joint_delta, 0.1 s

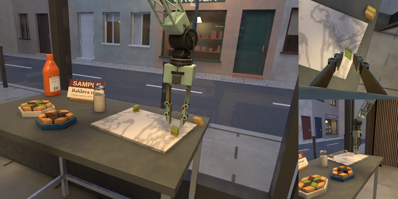R joints 25 44 93 0 43 -28, 785 -357 84, 0 0 -100, 6 -100 0, 45. Torso joints 223. Base. Camera -41 -590 420, 88 39 -28, 42 -91 5

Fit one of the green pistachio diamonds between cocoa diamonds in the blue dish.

R500506503499490501500 B500500500
